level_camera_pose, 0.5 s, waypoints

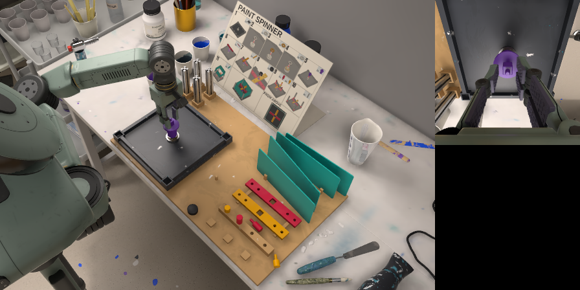R -155 1064 917, 0 100 0, -73 0 -69, 28. Camera 1195, -1 80 61, 100 1 0
R461766479500600500427500431028

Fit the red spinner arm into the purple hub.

R475761469501600502427502431038
